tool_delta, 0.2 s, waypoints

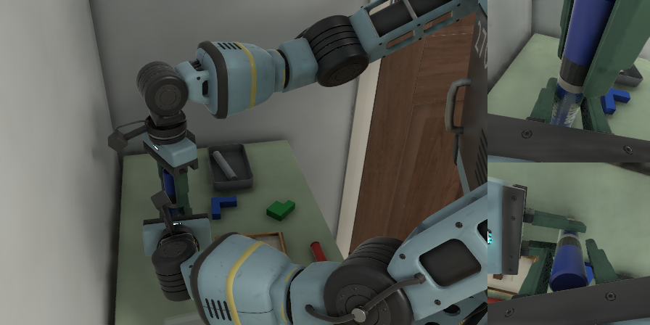R -129 541 693, 1 100 -1, -60 1 80, 44. L -132 589 698, -16 25 96, 99 0 16, 30. Base. Camera 1405, 0 57 82, 100 1 0

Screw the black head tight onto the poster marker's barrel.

R500500499500500499502 L500500500500500500470 B500500500
